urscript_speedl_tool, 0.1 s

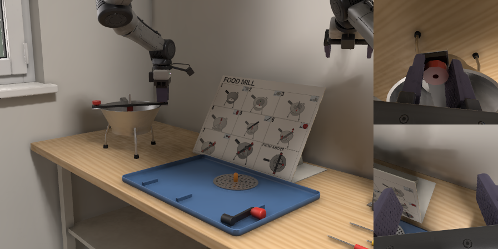R 441 70 1188, 28 70 66, 92 0 -38, 94. L -88 259 1544, 0 100 0, -6 0 -100, 28. Base. Camera 447, 0 23 97, 100 0 0

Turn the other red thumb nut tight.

speedl(in_tool([0.000, 0.000, 0.000, 0.00, 0.00, 0.00]), a=5) # right
rq_move(0) # right
speedl(in_tool([0.000, 0.000, 0.000, 0.00, 0.00, 1.18]), a=5) # left
rq_move(211) # left
set_base([0.000, 0.000, 0.00])
